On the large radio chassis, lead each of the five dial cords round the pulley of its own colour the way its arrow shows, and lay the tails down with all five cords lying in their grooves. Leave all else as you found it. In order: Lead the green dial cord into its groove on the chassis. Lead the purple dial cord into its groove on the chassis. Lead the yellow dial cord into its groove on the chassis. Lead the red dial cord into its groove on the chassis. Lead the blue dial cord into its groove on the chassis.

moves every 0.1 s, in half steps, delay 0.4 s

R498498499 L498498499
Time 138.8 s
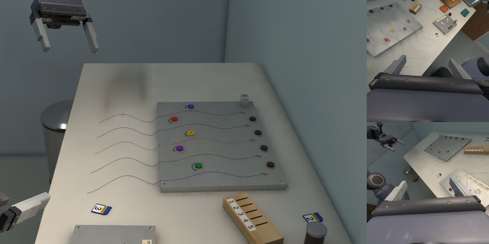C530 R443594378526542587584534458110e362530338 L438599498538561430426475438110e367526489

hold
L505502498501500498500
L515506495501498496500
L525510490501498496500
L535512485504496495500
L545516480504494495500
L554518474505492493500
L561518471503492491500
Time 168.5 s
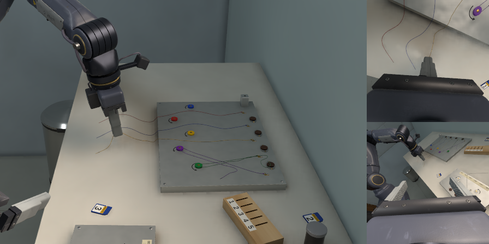C530 R443594378526542587584534458110e361530338 L463639478517598507536500407000e400561528

hold
hold
hold
hold
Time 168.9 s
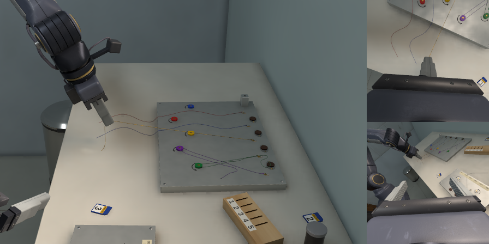C530 R443594377526542587584534458110e361530338 L459631476537592516539500408000e390549523

L497496527500494500500
L498498552501486498500
L503502575501484496500e464498511
L509508584504484495500e466504518
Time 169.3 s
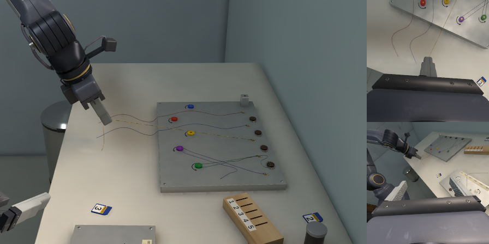C530 R443594377526542587584534458110e361530338 L459631476538591516539500408000e390549523

L510518586505488491500e471510517
L512530581506492489500e481514519
L508542556506498489500e495520520
L501548526505504491500e508524520
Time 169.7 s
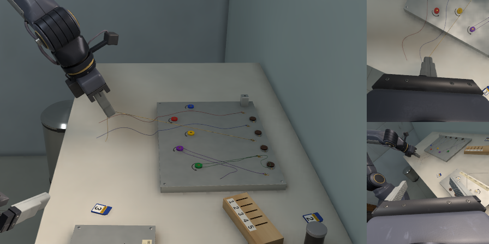C530 R443594377526542587584534458110e361530338 L460632490538590520548500412000e383549525

L494538494504510495500
L490520475503512497500
L489506464501514496500
L488500462501514498500
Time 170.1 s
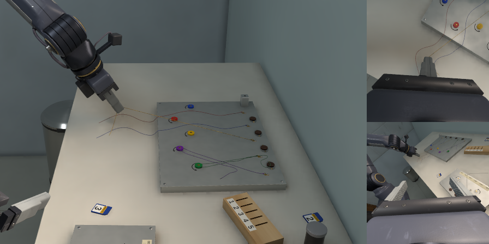C530 R443594378526542587584534458110e361530338 L462639501542587524550500414000e381551528

L489498460501514498500
L490496452501516498500e513502498
L494488434501522498500e520502497
L498478416501526498500e529498489
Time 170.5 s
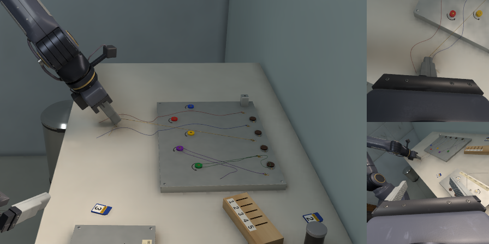C530 R443594378526542587584534458110e361530338 L460643495547586521541500409000e383553529

L507464407500528500500e534494482
L521456406500530500500e541498481
L535464408500528500500e559508483
L545476410499526497500e576522484
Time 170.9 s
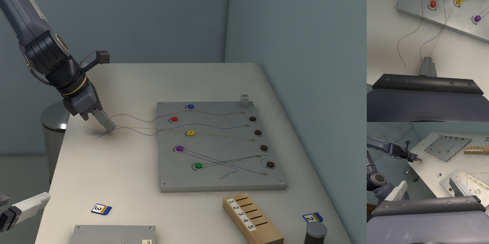C530 R443594378526542587584534458110e361530338 L459641485550585516530500405000e385553528

L556488414499524496500e585534481
L565496417500522494500e589542476
L577500427499518491500e587544471
L586498437499514491500e582544467
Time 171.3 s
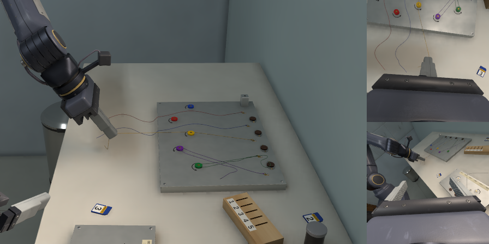C530 R443594377526542587584534458110e361530338 L466634463553585505508500400000e399554524

L594498451500508489500e571544468
L601500461500506489500e563544467
L604500475498502489500e553542470
L605498491498498489500e545538474
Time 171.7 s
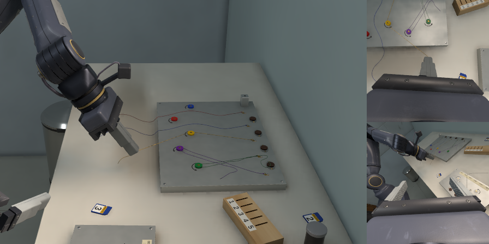C530 R443594378526542587584534458110e361530338 L481634448557582497495500400000e416563518

L608498507500496489500e540538476
L603498520500494489500e533536480
L600498535500490489500
L596498551500488489500
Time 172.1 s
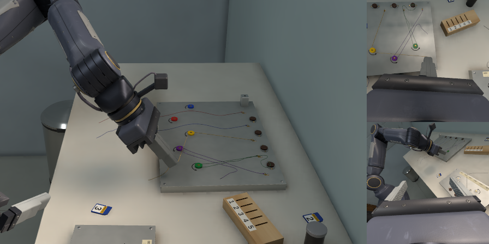C530 R443594377526542587584534458110e361530338 L502634442562578496493500400000e428572511

L587496565500488489500
L580500575499486491500
L566504583499486491500
L551512588500486494500
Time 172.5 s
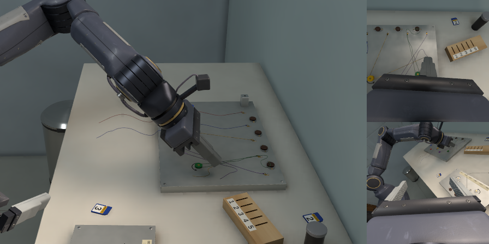C530 R443594377526542587584534458110e361530338 L523634448567574500499500400000e434578507

L531520579501488496500e498526518
L510524556501490498514
L500516530
hold
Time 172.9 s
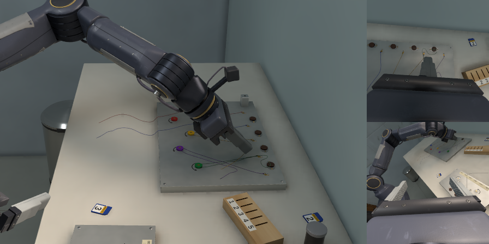C530 R443594377526542587584534458110e361530338 L538636464570571506509500400000e435583508

L498498499
hold
hold
hold
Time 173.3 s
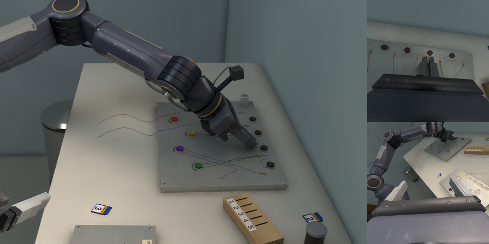C530 R443594377526542587584534458110e361530338 L540639471570570509513500401014e435585510

L481474506500498500540
L459452515500496500540
L434446525500494500540
L417460530499494502540
L407466535499492502540e433450544
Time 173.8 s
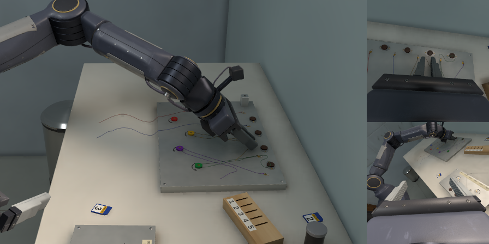C530 R443594377526542587584534458110e361530338 L539639471570570509513500401014e435585510

L400470537499492502535
L400476537499494502500
L399478539499494502500
L399480539499494502500e414444520
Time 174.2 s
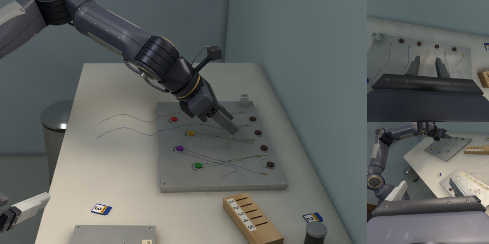C530 R443594378526542587584534458110e361530338 L523629478570571513518500402054e422573519

L397480538499492502500e410444515
L400482537499492504500e406442503
L400484537499494504500e400438490
L400486537499494502500e394434475
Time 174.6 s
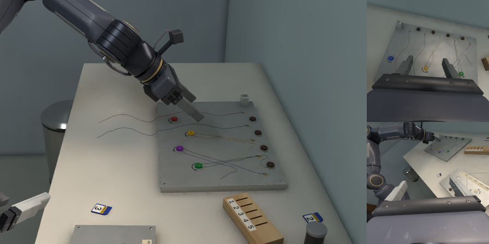C530 R443594378526542587584534458110e361530338 L503624486569571516522500402075e405561525

L399486539499494502500e390420446
L410492534499494502500e404432442
L423496526501494503500e422480485
L429500526499494502500e428532542
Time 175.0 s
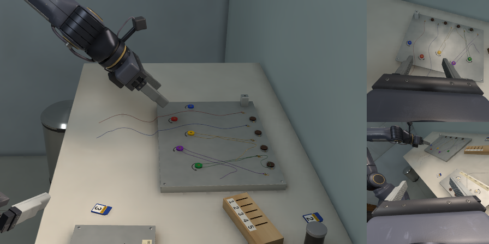C530 R443594378526542587584535458110e361530338 L483621493567572518527500404075e384548524

L431498528e427568574
L433498527500496500500e432578573
L456498516e459554545
hold
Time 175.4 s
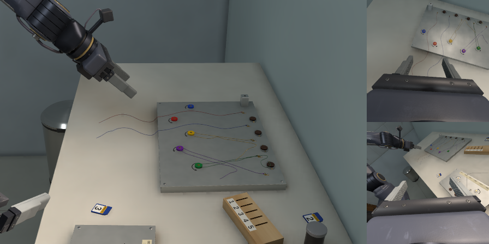C530 R443594377526542587584535458110e362530338 L466620499565573521531500405075e366543521

hold
hold
L497512508496494511460e517504506
L497528514492488523460e533498503
